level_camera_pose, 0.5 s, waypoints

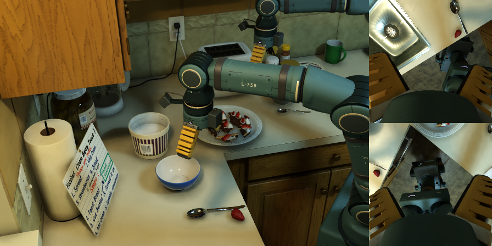R 229 677 1340, 0 100 0, 55 0 84, 87. L 9 661 888, 0 100 0, 55 0 84, 87. Camera 1040, -2 56 83, 100 4 0
R557669585500600500555500584087 L502665472500600500555500584087

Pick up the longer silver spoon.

L503667473500600500562500579084
